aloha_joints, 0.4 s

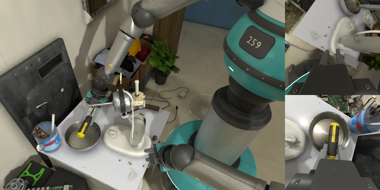R joints 37 48 -93 55 -54 7 89, 408 -335 69, 47 17 -87, 79 -52 32, 28. L joints 12 23 -68 91 33 -41 50, 238 -75 106, 12 -56 -82, -13 -83 54, 20. Torso joints 13. Camera 431 223 752, -32 -64 -70, -92 40 6
[0.207, 0.410, -1.187, 1.584, 0.582, -0.719, 0.875, 0.25, 0.645, 0.841, -1.632, 0.954, -0.945, 0.116, 1.553, 0.35, 0.013]

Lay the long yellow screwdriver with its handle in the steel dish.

[0.207, 0.410, -1.188, 1.584, 0.583, -0.718, 0.874, 0.25, 0.634, 0.796, -1.623, 0.898, -0.931, 0.111, 1.560, 0.00, 0.013]
